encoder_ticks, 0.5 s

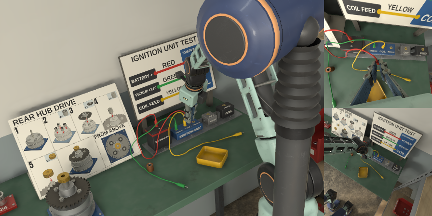R joints 11 30 -3 100 4 27 -35, 625 -139 133, 39 -9 -92, 28 -94 21, 11. Torso joints 334. Base. Camera -386 524 861, 77 -41 -49, -53 -84 -12
2174,2385,2016,3183,2088,2358,1654,11,334,0,0,2048

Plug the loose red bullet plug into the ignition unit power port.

2500,2498,2307,3199,2293,2114,1505,0,334,0,0,2048
